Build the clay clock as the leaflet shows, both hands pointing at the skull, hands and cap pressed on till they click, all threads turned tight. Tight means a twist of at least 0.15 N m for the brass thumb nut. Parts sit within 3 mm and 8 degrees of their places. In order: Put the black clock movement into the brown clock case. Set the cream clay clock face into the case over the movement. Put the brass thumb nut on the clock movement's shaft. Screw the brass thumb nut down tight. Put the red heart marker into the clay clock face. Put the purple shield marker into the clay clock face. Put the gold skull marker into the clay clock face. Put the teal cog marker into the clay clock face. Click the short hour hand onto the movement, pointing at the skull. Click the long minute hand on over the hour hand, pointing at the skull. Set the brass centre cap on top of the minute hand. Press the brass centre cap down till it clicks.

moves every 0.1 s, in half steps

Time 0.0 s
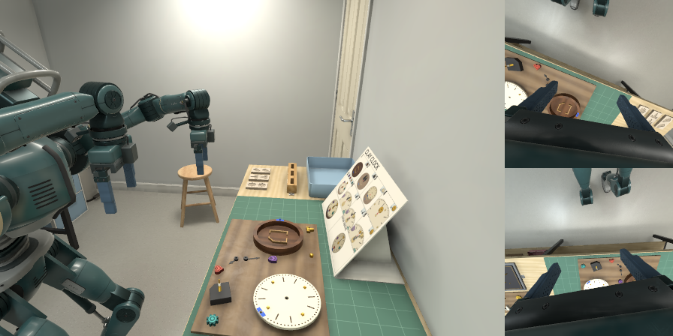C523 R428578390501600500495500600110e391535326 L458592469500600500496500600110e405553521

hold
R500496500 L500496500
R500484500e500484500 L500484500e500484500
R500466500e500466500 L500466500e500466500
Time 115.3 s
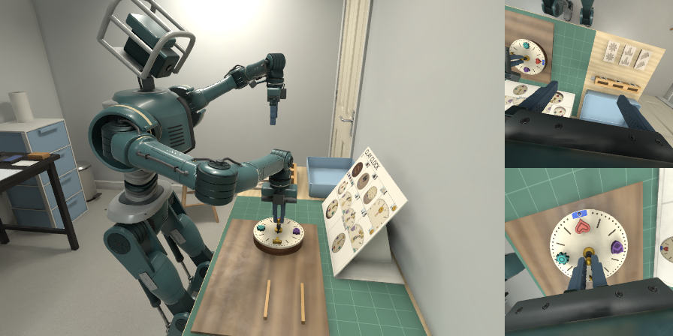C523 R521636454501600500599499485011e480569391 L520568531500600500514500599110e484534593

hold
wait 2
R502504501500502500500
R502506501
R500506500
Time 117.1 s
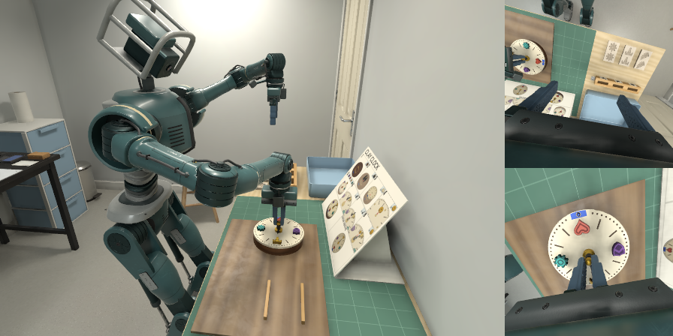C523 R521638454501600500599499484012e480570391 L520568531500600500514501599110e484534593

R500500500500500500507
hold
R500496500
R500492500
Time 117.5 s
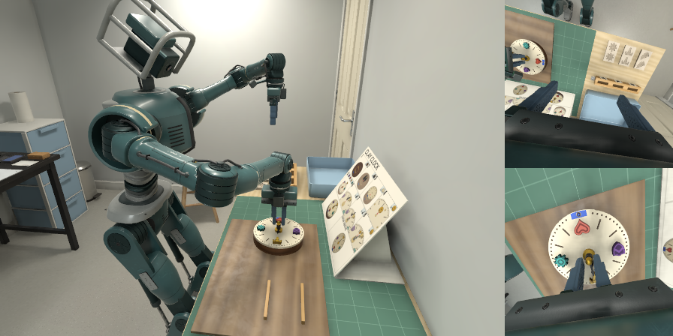C523 R521637454501600500599499484018e480570391 L520568531500600500514501599110e484534593

R500488500
R500488500
R500488500
hold
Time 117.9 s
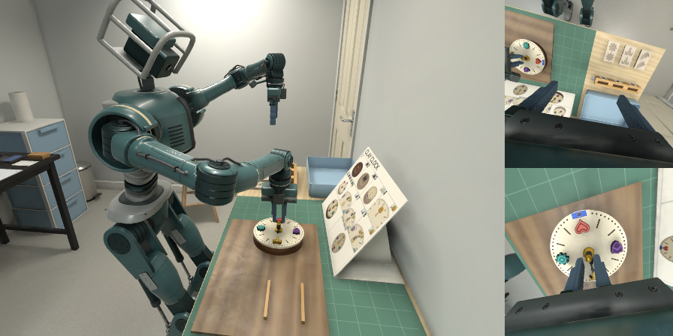C523 R521635454501600500599499484018e480569391 L520568531500600500514500599110e484534593

hold
R498500499499500502482
hold
R500500500
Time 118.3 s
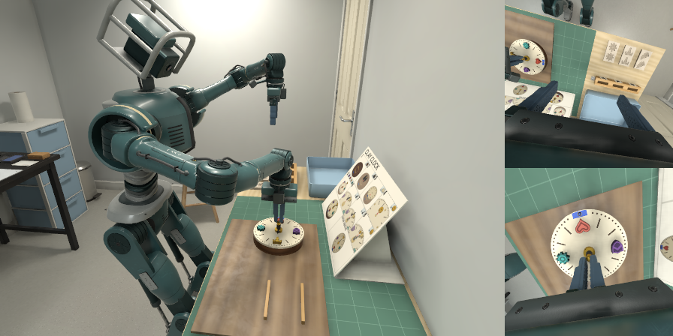C523 R521635454500600500599500484002e481569391 L520568531500600500514500599110e484534593

hold
hold
R500504500
R500510500
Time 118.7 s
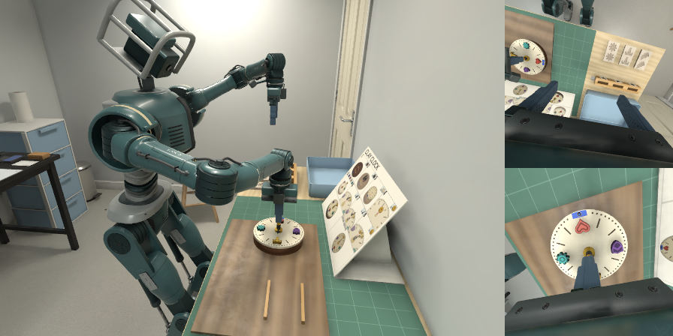C523 R521636454500600500599500484000e481569391 L520568531500600500514501599110e484534593

R500512500
R500514500
R500518500
R500524500
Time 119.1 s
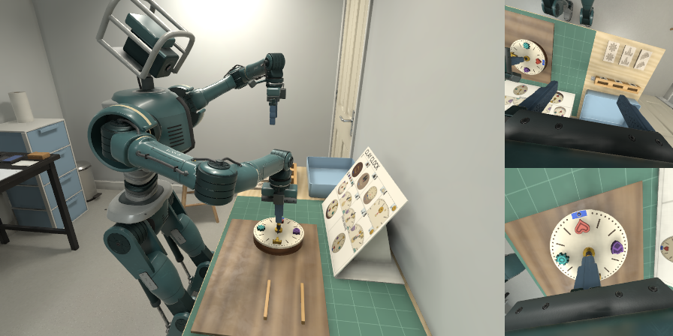C523 R521636454501600500599499484000e481569391 L520568531500600500514500599110e484534593

R500528500
R500532500
R500536500
R500540500
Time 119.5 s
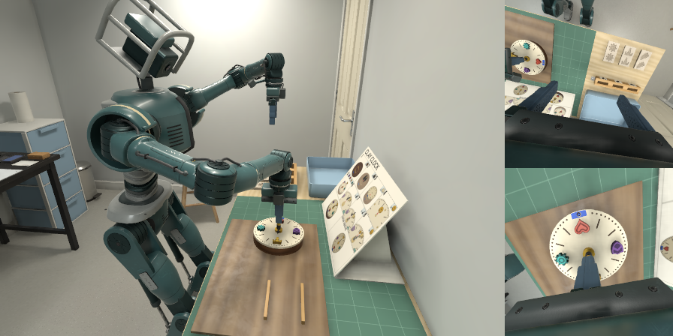C523 R521636454501600500599499484000e481569391 L519568531500600500514500599110e484534593

R502502501
hold
hold
hold
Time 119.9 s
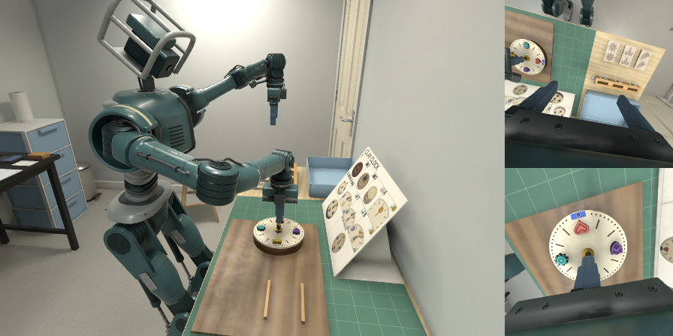C523 R522636454500600500599500484000e481569392 L520568531500600500514501599110e484534593

R498504499
hold
R498494499
R498476499
R496454492
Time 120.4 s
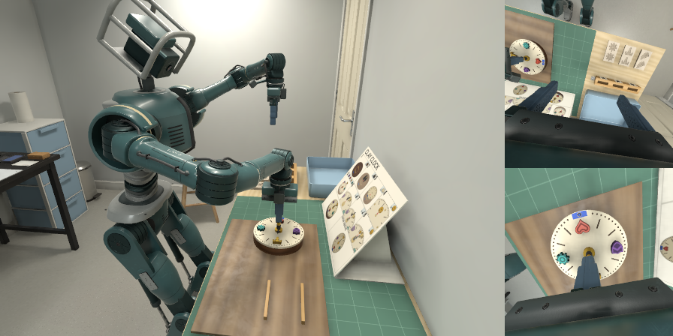C523 R521634454500600500599500484000e481568391 L520568531500600500514500599110e484534593

R489442482
R476442464500500500520
R464450443
R454464429
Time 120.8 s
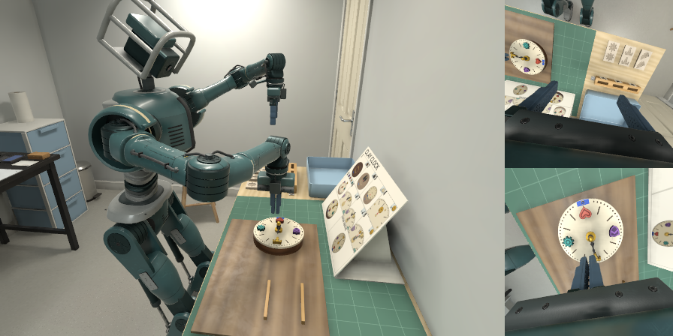C523 R517622446500600500599500484009e476563383 L520568531500600499514501599110e484534593

R448478423
R447490421
R449498421
R454502429502500501500
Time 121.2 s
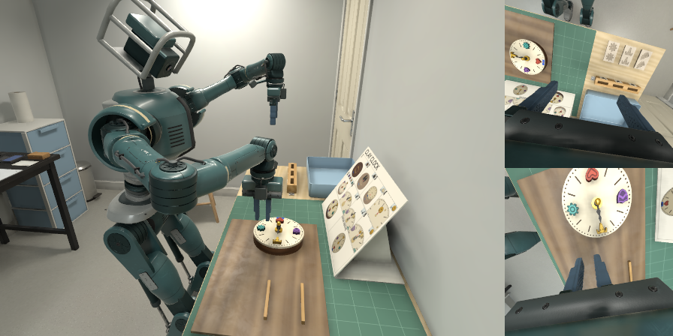C523 R507619432501600500599499484020e462561369 L520568531500600499514501599110e484534593

R461504440
R471508456
R480514472
R491516484499500502520
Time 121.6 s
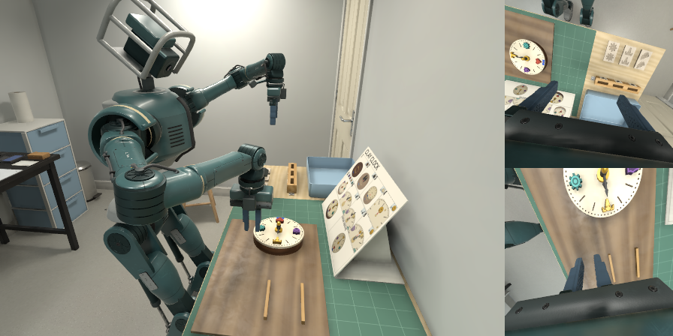C523 R500621420501600501599499484020e451561362 L520568531500600499514501599110e484534593

R496512494
R499506497
R500502500
hold
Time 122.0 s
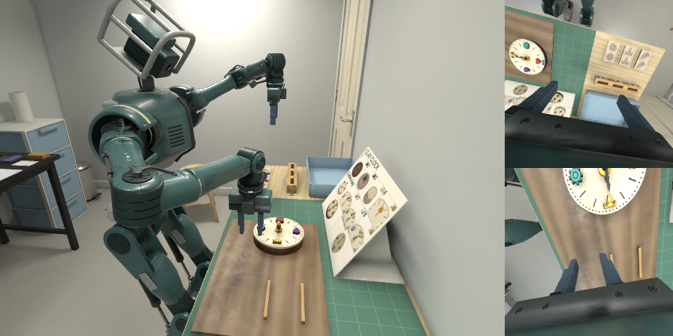C523 R499622419500600501599500484040e450562361 L520568531500600500514501599110e484534593

hold
hold
hold
hold
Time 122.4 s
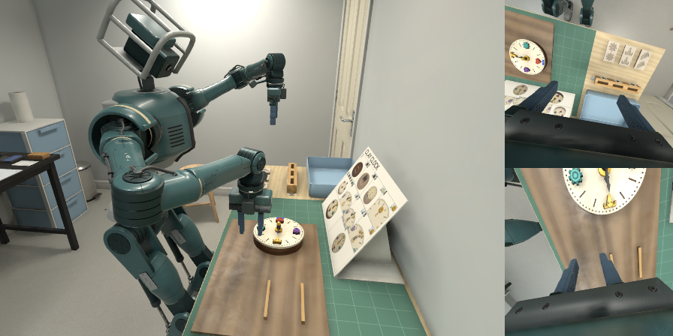C523 R499622419500600501599500484040e450562361 L520568531500600500514500599110e484534593

hold
hold
hold
hold
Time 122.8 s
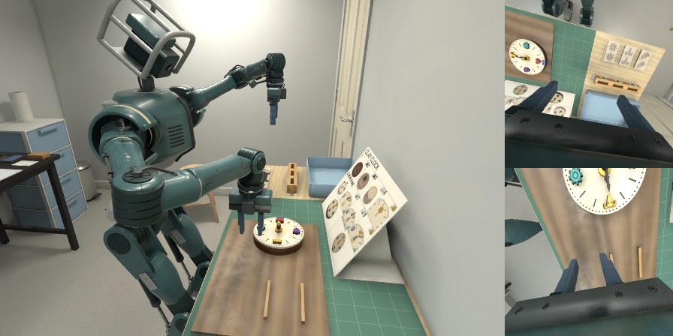C523 R499622419500600501599500484040e450562361 L520568531500600500514500599110e484534593

done
